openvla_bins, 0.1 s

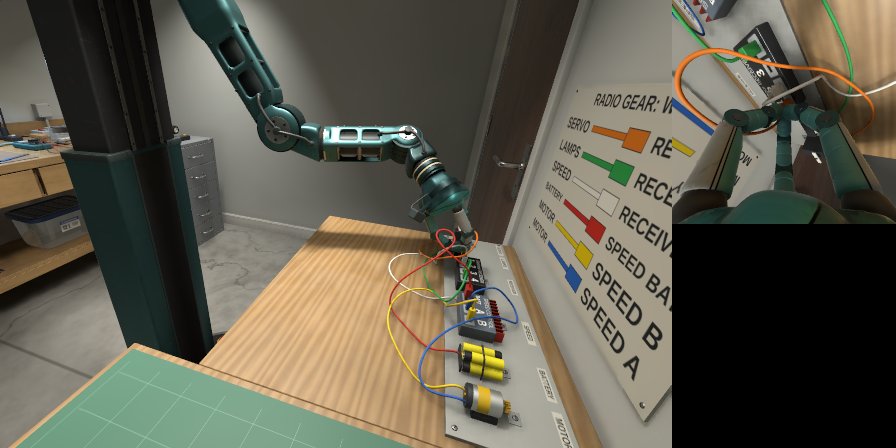R 262 44 631, 44 86 24, -17 -18 97, 0, tips 0 -9 151, 5 3 151, -8 5 150. Base. Camera 353, 5 -91 -42

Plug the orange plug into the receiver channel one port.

128 128 128 128 128 128 8 128 124 129 132 130 130 124 130 130 128 128 128
